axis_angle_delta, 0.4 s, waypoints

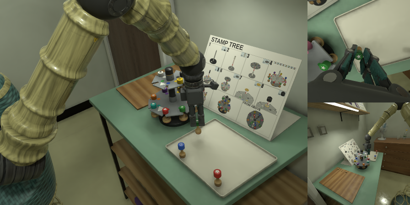R 645 -350 97, 0 0 -100, -73 -68 0, 20. Base. Camera -14 -983 779, 51 67 -54, 73 -67 -15

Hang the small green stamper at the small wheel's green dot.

position: -4.8 9.1 10.0; rotation: -0.12 0.01 0.99 2.4; gripper: 0.0
base: 0.0 0.0 0.0
